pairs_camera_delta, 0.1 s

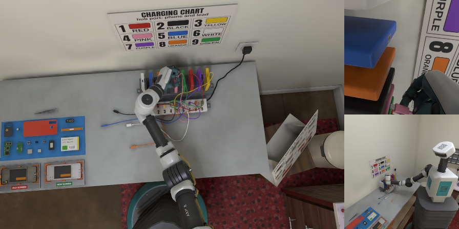R 36 -166 1134, 83 -10 55, -14 -99 2, 0, tips 14 35 105, 19 56 108, 7 45 62, -10 43 56, -22 42 51. Base. Camera 2091, -1 -17 -99

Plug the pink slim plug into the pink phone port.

position x=+0 y=+0 z=+3 grip=-1 thumb thumb_x=+3 thumb_y=+12 thumb_z=-6 index index_x=+3 index_y=-13 index_z=-9 middle middle_x=+0 middle_y=+0 middle_z=+0 ring ring_x=+0 ring_y=+0 ring_z=+1 little little_x=+0 little_y=+0 little_z=+0 | base forward=+0 left=+0 turn_left=+0.0
